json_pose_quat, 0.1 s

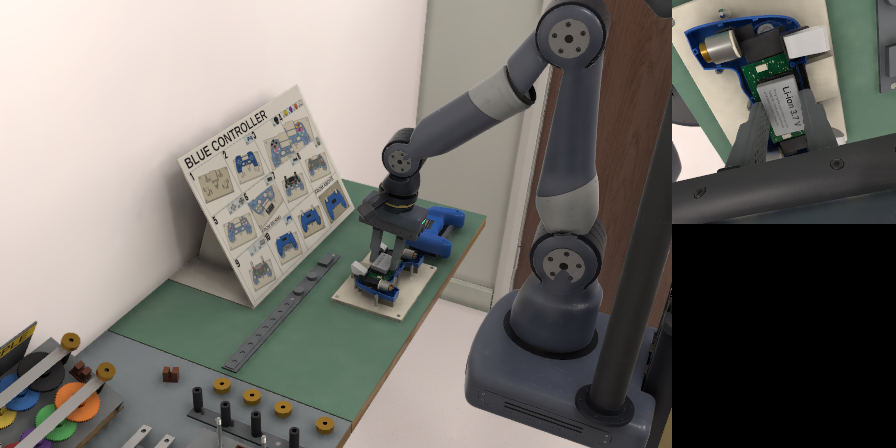R 373 27 57, 10 0 -99, 99 1 10, 30. Base. Camera -60 1180 858, 36 -78 -51, -90 -44 4
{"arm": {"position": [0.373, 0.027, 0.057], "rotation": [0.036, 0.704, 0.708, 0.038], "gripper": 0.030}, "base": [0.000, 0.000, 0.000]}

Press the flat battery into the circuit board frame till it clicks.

{"arm": {"position": [0.372, 0.028, 0.056], "rotation": [0.023, 0.704, 0.709, 0.023], "gripper": 0.020}}
